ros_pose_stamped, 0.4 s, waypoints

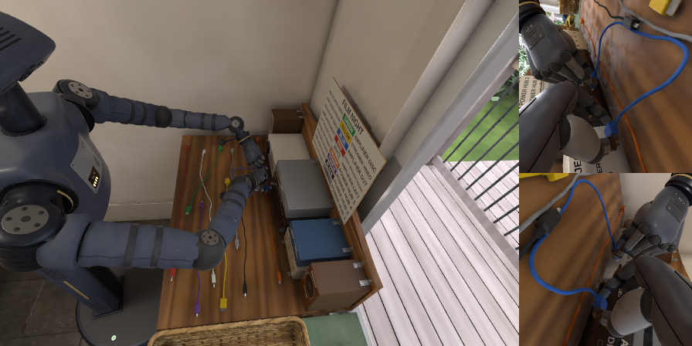R 661 60 42, 64 -8 -76, 16 99 4, 7, tips 14 31 124, 16 61 125, 7 45 62, -10 43 56, -22 42 51. L 681 175 41, 62 -15 -77, 19 98 -4, 7, tips 15 -31 124, 16 -61 125, 7 -45 62, -10 -43 55, -22 -42 51. Base. Camera 375 -559 870, 26 63 -74, 95 -29 9
right_pose: {position: {x: 0.6615, y: 0.0602, z: 0.0420}, orientation: {x: 0.084, y: 0.935, z: -0.011, w: 0.345}}
right_gripper: {position: 0.0065}
right_thumb: {thumb_x: 0.0142, thumb_y: 0.0313, thumb_z: 0.1239}
right_index: {index_x: 0.0159, index_y: 0.0608, index_z: 0.1247}
right_middle: {middle_x: 0.0066, middle_y: 0.0449, middle_z: 0.0624}
right_ring: {ring_x: -0.0102, ring_y: 0.0433, ring_z: 0.0556}
right_little: {little_x: -0.0218, little_y: 0.0416, little_z: 0.0509}
left_pose: {position: {x: 0.6811, y: 0.1751, z: 0.0410}, orientation: {x: 0.085, y: 0.936, z: -0.050, w: 0.337}}
left_gripper: {position: 0.0069}
left_thumb: {thumb_x: 0.0153, thumb_y: -0.0310, thumb_z: 0.1240}
left_index: {index_x: 0.0160, index_y: -0.0610, index_z: 0.1251}
left_middle: {middle_x: 0.0066, middle_y: -0.0447, middle_z: 0.0622}
left_ring: {ring_x: -0.0100, ring_y: -0.0434, ring_z: 0.0555}
left_little: {little_x: -0.0219, little_y: -0.0419, little_z: 0.0507}
base: {forward: 0.0000, left: 0.0000, turn_left: 0.000}

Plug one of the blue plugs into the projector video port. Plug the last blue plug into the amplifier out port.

right_pose: {position: {x: 0.6686, y: 0.0590, z: 0.0418}, orientation: {x: 0.084, y: 0.935, z: -0.011, w: 0.344}}
right_gripper: {position: 0.0000}
right_thumb: {thumb_x: 0.0163, thumb_y: 0.0422, thumb_z: 0.1209}
right_index: {index_x: 0.0169, index_y: 0.0507, index_z: 0.1219}
right_middle: {middle_x: 0.0065, middle_y: 0.0450, middle_z: 0.0624}
right_ring: {ring_x: -0.0103, ring_y: 0.0436, ring_z: 0.0553}
right_little: {little_x: -0.0213, little_y: 0.0413, little_z: 0.0514}
left_pose: {position: {x: 0.6896, y: 0.1736, z: 0.0407}, orientation: {x: 0.086, y: 0.935, z: -0.048, w: 0.340}}
left_gripper: {position: 0.0000}
left_thumb: {thumb_x: 0.0170, thumb_y: -0.0416, thumb_z: 0.1209}
left_index: {index_x: 0.0174, index_y: -0.0505, index_z: 0.1219}
left_middle: {middle_x: 0.0065, middle_y: -0.0448, middle_z: 0.0622}
left_ring: {ring_x: -0.0102, ring_y: -0.0436, ring_z: 0.0552}
left_little: {little_x: -0.0215, little_y: -0.0419, little_z: 0.0507}
